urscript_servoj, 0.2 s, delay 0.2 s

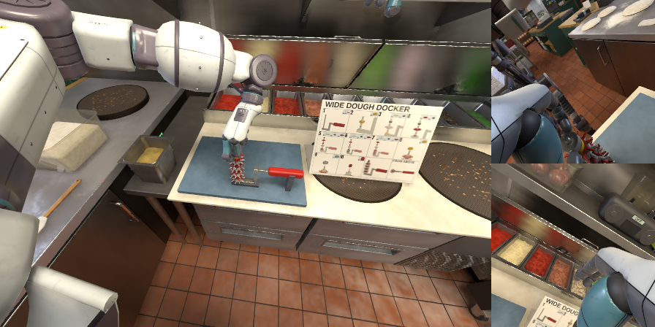R joints 112 35 -52 102 68 -111 54, 683 -126 1461, 0 0 -100, 100 0 0, 119, tips 21 -14 152, 30 130 154, 6 130 155. L joints 120 37 -113 101 127 -97 -130, 559 153 1082, 0 0 -100, 99 -15 0, 20, tips 24 -30 133, 26 -85 136, 9 -56 79. Torso joints 527. Base. Head 14 48. Camera 156 19 1501, 65 17 -74, 25 -97 0
servoj([1.9477, 0.6143, -0.9158, 1.7792, 1.1827, -1.9451, 0.9457]) # right
rq_move(0) # right
set_thumb([0.021, -0.014, 0.152]) # right
set_index([0.030, 0.130, 0.154]) # right
set_middle([0.006, 0.130, 0.155]) # right
servoj([2.0868, 0.6399, -1.9660, 1.7620, 2.2210, -1.7016, -2.2661]) # left
rq_move(212) # left
set_thumb([0.024, -0.030, 0.133]) # left
set_index([0.026, -0.085, 0.136]) # left
set_middle([0.009, -0.056, 0.079]) # left
set_torso([0.527])
set_base([0.000, 0.000, 0.0000])
set_head([0.2527, 0.8332])

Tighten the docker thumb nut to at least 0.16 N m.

servoj([1.9455, 0.6139, -0.9173, 1.7781, 1.1821, -1.9441, 0.9450]) # right
servoj([2.0981, 0.8149, -1.9853, 1.7949, 2.3739, -1.3212, -1.6709]) # left
rq_move(215) # left
set_thumb([0.024, -0.031, 0.133]) # left
set_index([0.025, -0.085, 0.135]) # left
set_middle([0.009, -0.055, 0.091]) # left
set_base([0.000, 0.000, 0.0003])
set_head([0.2521, 0.8304])
